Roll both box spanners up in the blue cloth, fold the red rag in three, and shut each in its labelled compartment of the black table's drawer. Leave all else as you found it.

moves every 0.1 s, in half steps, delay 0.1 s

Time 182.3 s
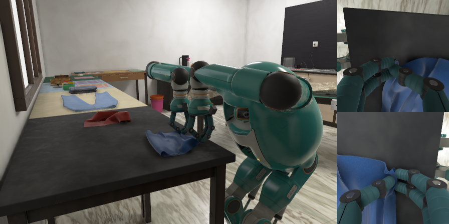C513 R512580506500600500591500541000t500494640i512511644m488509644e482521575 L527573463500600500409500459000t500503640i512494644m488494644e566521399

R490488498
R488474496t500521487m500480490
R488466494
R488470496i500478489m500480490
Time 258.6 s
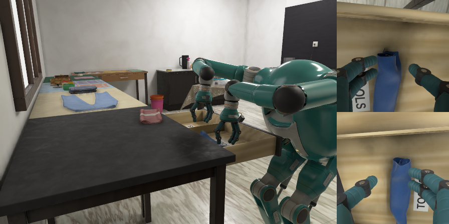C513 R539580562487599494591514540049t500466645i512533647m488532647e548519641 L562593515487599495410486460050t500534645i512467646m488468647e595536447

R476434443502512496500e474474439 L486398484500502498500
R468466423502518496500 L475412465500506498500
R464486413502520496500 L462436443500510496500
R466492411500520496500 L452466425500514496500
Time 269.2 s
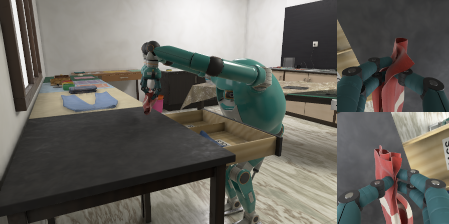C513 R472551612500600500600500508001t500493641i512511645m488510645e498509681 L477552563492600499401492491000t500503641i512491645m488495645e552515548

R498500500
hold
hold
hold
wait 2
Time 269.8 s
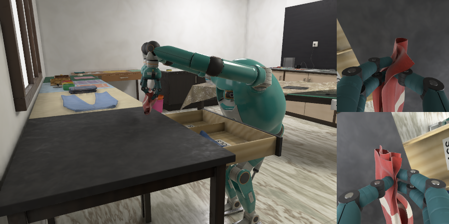C513 R472551612500600500600500508001t500493641i512511645m488510645e498509681 L477552563492600499401492491000t500503641i512491645m488495645e552515548

hold
hold
hold
hold
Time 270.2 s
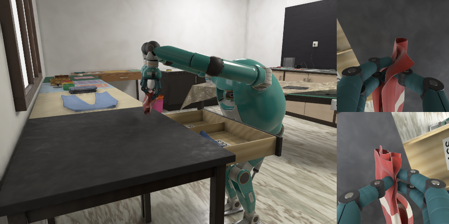C513 R472551612500600500600500508001t500493641i512511645m488510645e498509681 L477552563492600499401492491000t500503641i512491645m488495645e552515548

hold
hold
hold
hold
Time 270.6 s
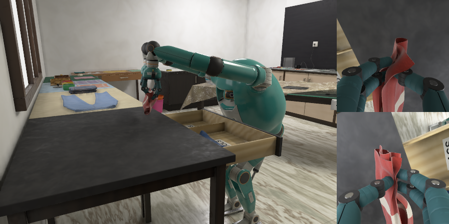C513 R472551612500600500600500508001t500493641i512511645m488510645e498509681 L477552563492600499401492491000t500503640i512491645m488495645e552515548

hold
hold
R514502508500504500500 L504502506498506502500
R530504517502510498500 L510504514496512504500
R549506527502520498500 L515506526496520504500
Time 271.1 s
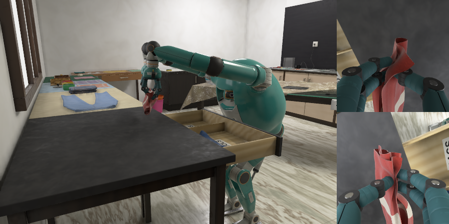C513 R473552613500600500600500507001t500493641i512511645m488510645e498509682 L477553563491600498401491493000t500503640i512491645m488495645e552515548

R565506532502528496500 L519506533496526506500
R573508534502532496500 L519508539494532506500
R575508532502534496500e503490544 L519508541492534506500
R575508530502536496500e505486538 L517508542492534506500
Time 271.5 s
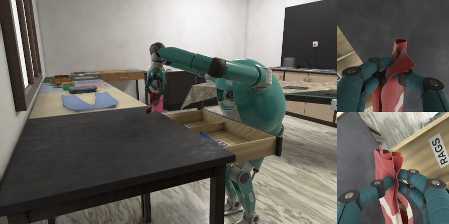C513 R486553619502600501599498488000t500493641i512511645m488510645e497509691 L481554570487599496402487512000t500503640i512491645m488495645e555517543

R573508528504536494500 L517508542492534506500
R573508526504534494500 L517508544492534504500
R571508524504534496500 L519510547492534504500
R571508522504534496500 L519510551490534504500
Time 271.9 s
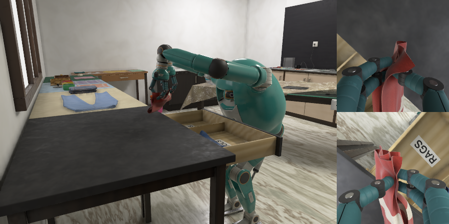C513 R502555625506600503593496463000t500493641i512511645m488510645e498507698 L484556579482598494408485537000t500503640i512491645m488495644e556517542

R571508522504536496500e508484514 L521508551490534504500
R569508520504536496500 L521508553490534502500
R568508518506534496500 L521508555490532502500
R568510516506534496500 L522510559488534502500
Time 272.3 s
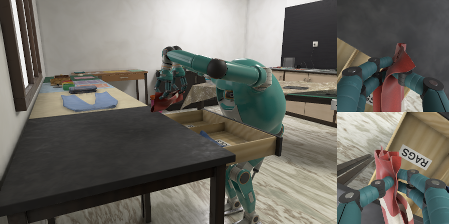C513 R518557630509600504580495440000t500493641i512511645m488510645e499504702 L489558590477597492421486560000t500503640i512491645m488495644e555518543

R566508514506534496500 L524508557488534502500i500523488
R566508512506534496500e506482496 L526508559488532502500
R564508512506534496500 L526508561488532502500
R562514514506534496500m500478489 L528514561488532502500
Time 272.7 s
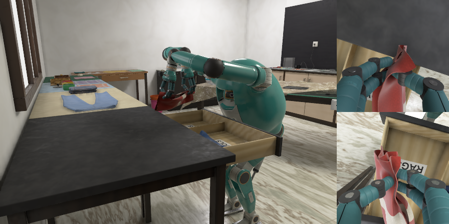C513 R532559633512599506562497422000t500493641i512510645m488510645e501502701 L494560603473596489439492579000t500503640i512491645m488495644e552517548

R556522512504532498500 L530522557488528502500
R546546509504524498500 L527548545490522502500m500520489
R532572507504514498500i500478489e491518478 L519572529492514500500
R518586500t500522487 L512586512496506500500
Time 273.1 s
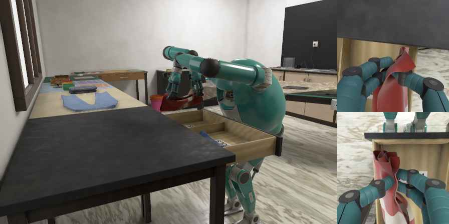C513 R544564636515599507544500410000t500493641i512510645m488509645e501501698 L500565615469594487457498590000t500503640i512492645m488495644e549518553

R508584494500502498500 L506586498t500479487i500523488
R509572480 L509574480
R513562468 L515562466
R517554460m500478488 L519554459t500479486i500524487
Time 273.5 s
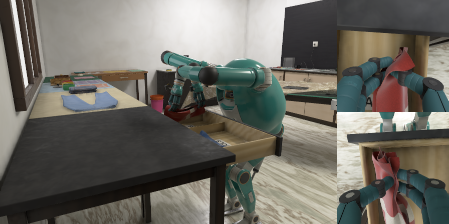C513 R548582634516598507541500409000t500493641i512510645m488509645e497509691 L503583614469594486459500591000t500503641i512492645m488496645e548528552

R519550459e500524438 L519550457
R517542460 L517542460
R513534464 L515536466
R513530470 L515530470
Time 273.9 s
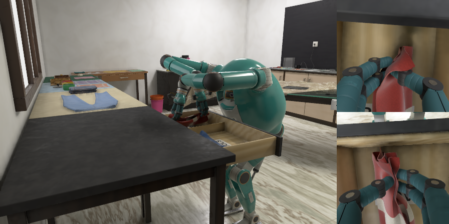C513 R551593626516598508541500409000t500493641i512510645m488509645e497514678 L506593606469594486459500591000t500503641i512492646m488496645e552533543

R513524474 L511524474
R509518478 L511520478
R506514484 L506514484
L504508492e506526494
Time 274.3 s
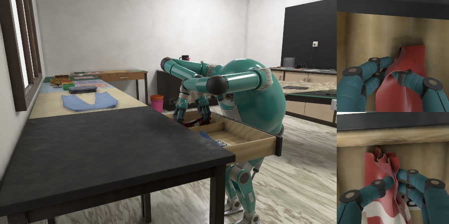C513 R554598620516598508541500409000t500493641i512510645m488509645e498519670 L509599600469594486459500591000t500503641i512492646m488496645e556537538

Le506554498
L500500500498500500500e506570502
R500500500 Le506572508
L500502500e508572510
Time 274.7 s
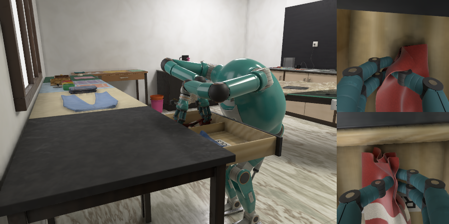C513 R554599619516598507541500409000t500493641i512510645m488509645e498519669 L510600599469594486459500591000t500503641i512492646m488496645e557546537

Le510570514
Le512566516
R500500498t500515492i500484492m500485492 L502500496t500487492i500516492m500513493
R502500496t500498500i500499498m500500498 Lt500504501i500500498m500497499
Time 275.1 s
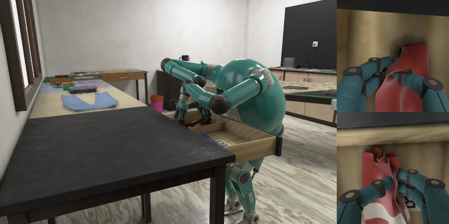C513 R554599619516598507541500409000t500493641i512510645m488509645e498519669 L509600599469594486459500591000t500503641i512492646m488496645e559561540

R502500494t500485504i500511501m500512501 L502500494t500519505i500488501m500484502e500486492
R502500494t500482504i500513501m500514501 L502500494t500522505i500485501m500481502e500480488
R506502488t500484504i500512502m500513502 L504500488t500519504i500486502m500484502e504480482
R511502480t500493501i500506501m500506501 L509500480t500508501i500493501m500493501e511482476
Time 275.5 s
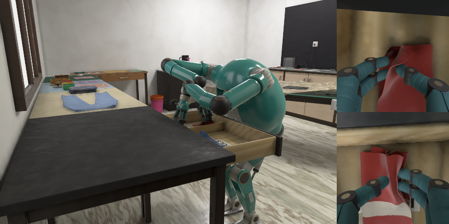C513 R555599618516598507541500409018t500482644i512518646m488517646e498519668 L510600598469594486459500591017t500517645i512483646m488484646e560560539

R513494470t500499500 L513494472t500501500i500498500m500498500e517476468
R513484468t500501500 L515484468e519480469
R511456476 L513456476e509458476
R504424488 L506424490e496436484
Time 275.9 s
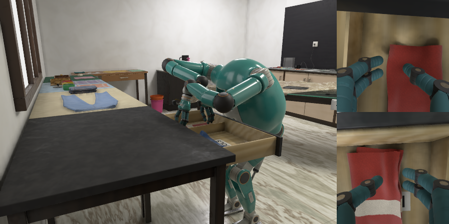C513 R557598613516598507541500409030t500475645i512523647m488523647e500519663 L512599592468594486459500591031t500525646i512477647m488477647e563556533

R500404496 L500404500e490408490
R500404502 L500404502e492394494
R500418500 L500416500e500402494
R502440500500500500500 L500438500e504424498
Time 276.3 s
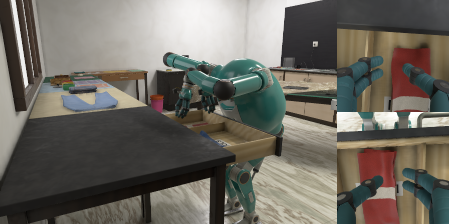C513 R558579611516598507541500409030t500476645i512523647m488523647e502509665 L513580591468594486459500591030t500524645i512477647m488477647e562537531

R500468500 L500466500e504458498
R500490500 L500490500502500500500e502488500
L498500500
hold
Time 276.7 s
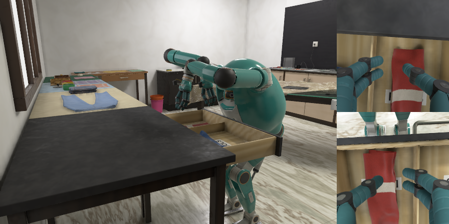C513 R558571611516598507541500409030t500476645i512523647m488523647e503504667 L513572591469594486459500591030t500524645i512477647m488477647e562527531

hold
hold
B497500500
B488500500
B473500500
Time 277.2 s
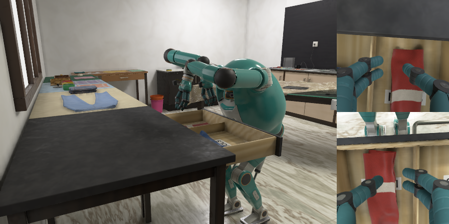C513 R558571611516598507541500409030t500476645i512523647m488523647e504505667 L513572591469594486459500591030t500524645i512477647m488477647e563527531

B459500500
B448500500
B442500500
B441500500
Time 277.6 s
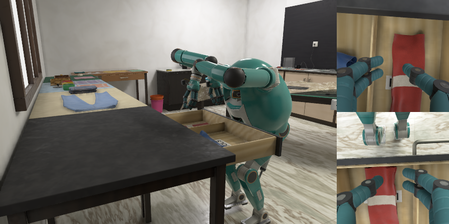C513 R573571618516598507541500409030t500476645i512523647m488523647e518505673 L528572598469594486459500591030t500524645i512477647m488477647e577527537

B443500500
B449500500
B460500500
B473500500
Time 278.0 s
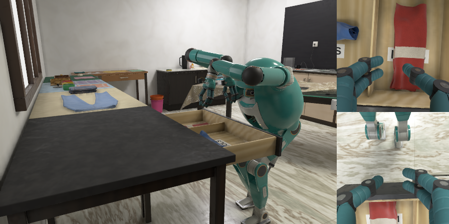C513 R596571628516598507541500409030t500476645i512523647m488523647e541505683 L551572608468594486459500591030t500524645i512477647m488477647e600527547

B488500500
hold
hold
hold
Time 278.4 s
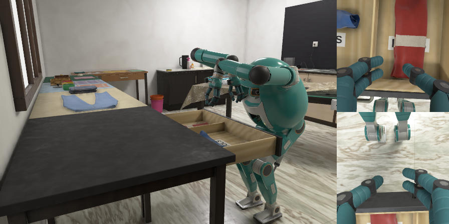C513 R602571631516598507541500409030t500476645i512523647m488523647e547504686 L557572611468594486459500591030t500524645i512477647m488477647e606527550

hold
hold
hold
hold
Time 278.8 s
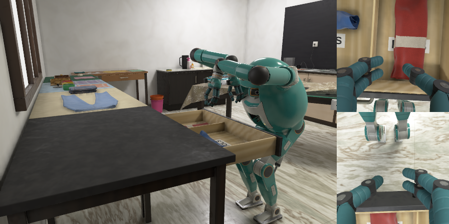C513 R602571630516598507541500409030t500476645i512523647m488523647e547505686 L557572610469594486459500591030t500524645i512477647m488477647e606527550

R486512510498500506500t500505500i500495500m500495500 L513494480
R469524519494500514500 L525486459500500498500
R451538531491500520500t500505500i500495500m500495500 L540478435502500496500
R439550536489500526500t500505500i500495500m500495500 L548472419502500494500
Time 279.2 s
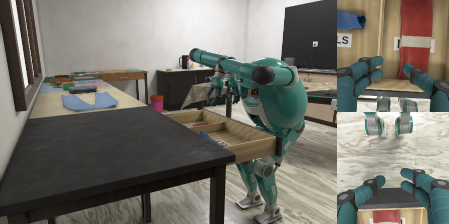C513 R597575633509599504541500409022t500480645i512519647m488519647e546505688 L560570604469594486459500591030t500524645i512477647m488477647e610527547

R443560530487500528500t500505500i500495500m500495500 L554468411502500494500
R455568521489500526500t500505500i500495500m500495500 L556468410502500494500
R470572505489500524500t500505500i500495500m500495500e496522486 L554468409502500494500
R478570495491500522500t500505500i500495500m500495500e499526470 L552470411502500492500
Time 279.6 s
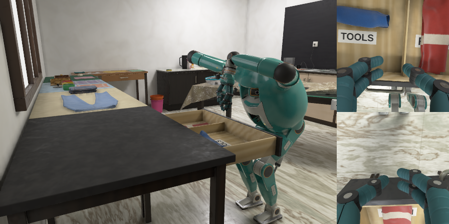C513 R585588639491599496541500409011t500486645i512514647m488514647e543508695 L572563585473596488459499591030t500524645i512477647m488477647e629524533

R472550487494500514500t500505500i500495500m500495500e496522484 L544476429
R458528483496500508500t500505500i500495500m500495500 L531482449500500496500
R445510476498500506500t500505500i500495500m500495500 L515490474
R431502470498500508500t500502500i500497500m500497500 L504496492500500498500
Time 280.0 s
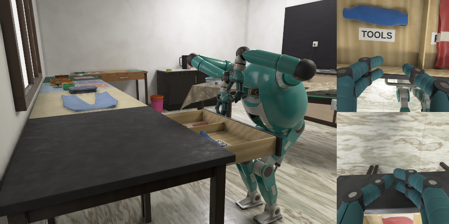C513 R578598636481598492541500409000t500492645i512508647m488508647e542513692 L580559571476596489459500591030t500524645i512477647m488477647e647520527

R415500464496500510500t500508496i500493497m500493497
R399500457494502514500t500519489i500485492m500484492e496504514
R393500455492502516500t500528481i500478487m500476486e500502504 L498502500
R395498453492500516500t500521487i500482491m500481490
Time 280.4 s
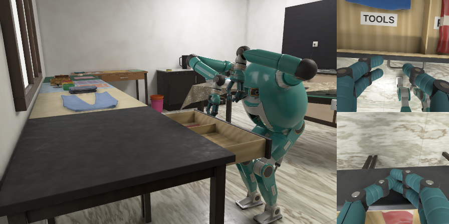C513 R560598627474596489541500409000t500499643i512503645m488504645e541514695 L580558571476597489459500591030t500524645i512477647m488477647e648520527

R395498455494500516500t500513493i500488495m500487494
R395498455494500516500t500505497i500494497m500494497
R397500455492500518500t500499500i500499500m500499500e500510488
R397500453492500518500t500495502i500502501m500502501
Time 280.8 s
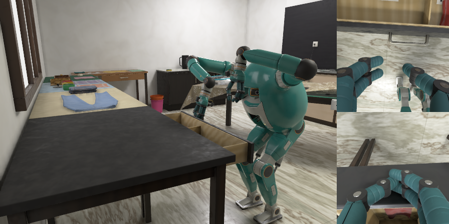C513 R537598618463592484541500409000t500500642i512503645m488503645e541516695 L580559571477597489459500591030t500524645i512477647m488477647e648520527

R397498453492500516500t500496501i500502501
R399500455494500514500
R401500455494500516500e505520472
R405500457494500516500m500502501e507518470
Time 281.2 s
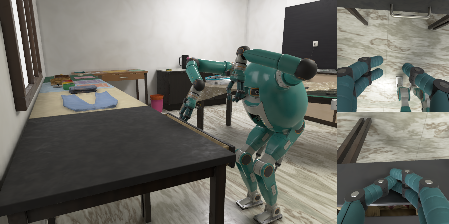C513 R515598608453586480541500409000t500497643i512504646m488504646e541520691 L580559571477597489459500591030t500524645i512477647m488477647e648520527

R429500468494500510500t500498501
R453500479
R470500487i500502501
R476500489
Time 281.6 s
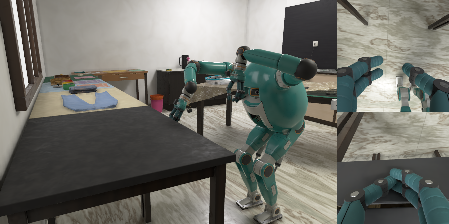C513 R501598601448582477541500409000t500497643i512504646m488504646e542524685 L580559571477597489459500591030t500524645i512477647m488477647e648520527

R476502489500500502500
R476502489i500502500
R480500491
R484500494
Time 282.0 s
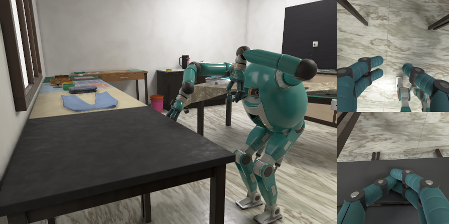C513 R496598599448582477541500409000t500497643i512504646m488504646e543527683 L580559571476597489459500591030t500524645i512477647m488477647e648520527

Rt500497500
Rt500497501
Rm500503501
hold
R492500500
Ri500499500
Rt500499500
hold
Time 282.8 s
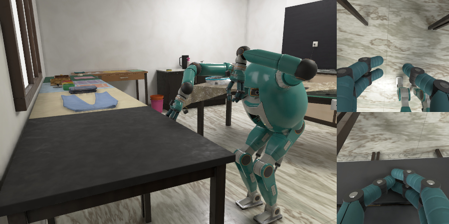C513 R496598599448582477541500409000t500495643i512505646m488504645e543527682 L581559571476597489459500591030t500524645i512477647m488477647e648520527

L496500498
Ri500499500
hold
L498502500
Rm500502502
Rt500500501i500499500
R502492504500500498500t500498501i500501500m500504502
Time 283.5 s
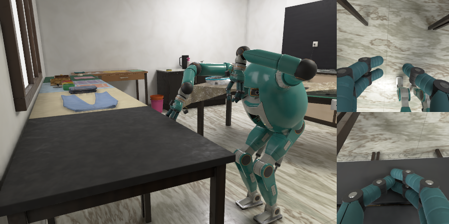C513 R496598599448582477541500409000t500495643i512505646m488503645e543528682 L580559571476597489459500591030t500524645i512477647m488477647e648520527

R518482510502500496500t500491502i500508501m500511502
R545470519504500492500t500483501i500515500m500517501
R569456530504500488500t500482501i500516500m500517500e495448534
R581446536504500486500t500488500 L500498500
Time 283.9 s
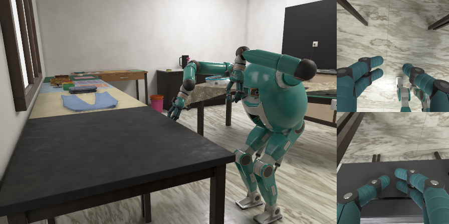C513 R502593602451585478541500409014t500483645i512514647m488516647e542524685 L580559571477597489459500591030t500524645i512477647m488477647e647520527

R585444538506500486500m500506500
R577454534508500486500t500499500i500503500m500502500
R557464526506500488500
R538478517
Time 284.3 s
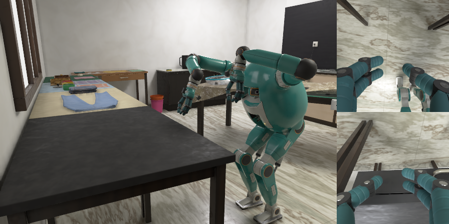C513 R519582609459589481541500409031t500475645i512522646m488524647e542513693 L580559571477597489459500591030t500524645i512477647m488477647e648520527

R516490506502500496500t500501501m500499500
R504498500
hold
hold
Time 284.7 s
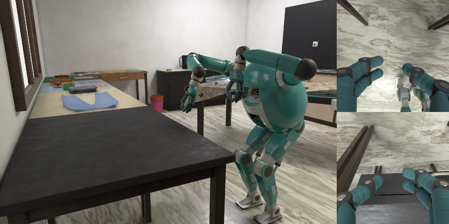C513 R522580611461591483541500409030t500476646i512523646m488523647e542511694 L580559571477597489459500591030t500524645i512477647m488477647e648520527

hold
hold
hold
hold
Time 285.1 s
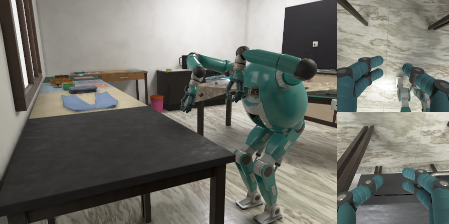C513 R522580611461591483541500409030t500476646i512523646m488523647e542511694 L580559571477597489459500591030t500524645i512477647m488477647e648520527

hold
hold
hold
hold
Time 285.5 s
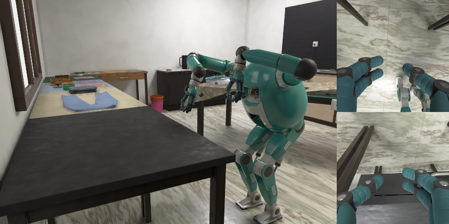C513 R522580611461591483541500409030t500476646i512523646m488523647e542511694 L580559571477597489459500591030t500524645i512477647m488477647e648520527

done
